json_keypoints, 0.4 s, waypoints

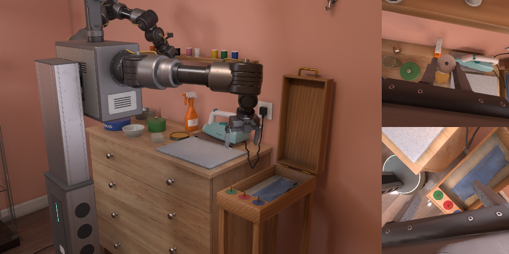R 443 -395 1007, 13 25 -96, 89 -45 0, 110. L 598 210 1244, 62 1 -78, 0 -100 -1, 33. Base. Camera -651 -1398 1519, 61 74 -29, 76 -64 -2
{"right": {"points": [427.4, -425.2, 1121.9, 385.0, -365.6, 1006.7, 500.7, -424.4, 1006.8]}, "left": {"points": [523.4, 209.6, 1337.5, 598.2, 184.1, 1243.4, 598.0, 236.8, 1243.7]}, "base": [0.0, 0.0, 0.000]}

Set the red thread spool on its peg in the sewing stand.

{"right": {"points": [426.5, -425.4, 1122.1, 384.1, -365.7, 1007.0, 499.8, -424.5, 1007.1]}, "left": {"points": [517.4, 123.2, 1230.4, 582.1, 80.2, 1136.4, 595.2, 121.1, 1136.5]}, "base": [-0.1, 0.0, 0.000]}
